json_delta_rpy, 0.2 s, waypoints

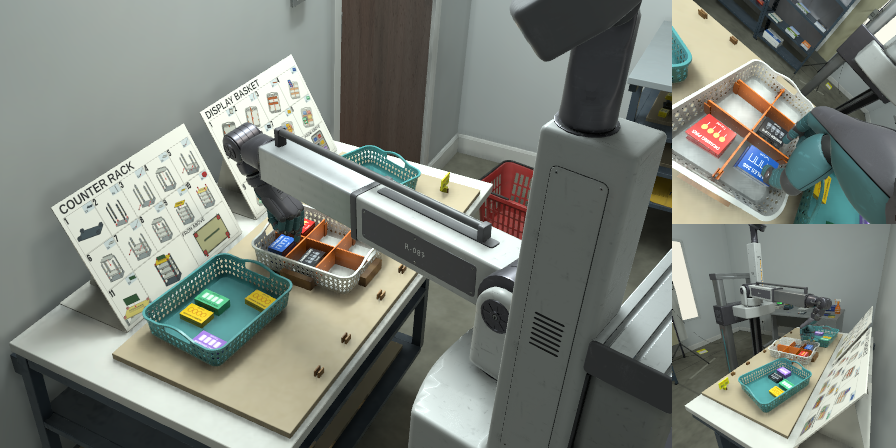R 707 -128 107, 15 0 -99, -97 -21 -14, 23, tips 24 22 123, 15 82 123, 7 38 91, -8 32 79, -18 32 71. Base. Camera -341 934 1139, 53 -63 -56, -76 -65 1

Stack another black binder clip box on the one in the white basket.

{"arm": {"position": {"x": 0.0, "y": 0.1, "z": 0.0}, "grip": 0.36, "thumb": {"thumb_x": 47.0, "thumb_y": 56.0, "thumb_z": -30.0}, "index": {"index_x": 8.0, "index_y": 53.0, "index_z": -24.0}, "middle": {"middle_x": -3.0, "middle_y": 85.0, "middle_z": 27.0}, "ring": {"ring_x": -8.0, "ring_y": 69.0, "ring_z": 38.0}, "little": {"little_x": -13.0, "little_y": 36.0, "little_z": 32.0}}}
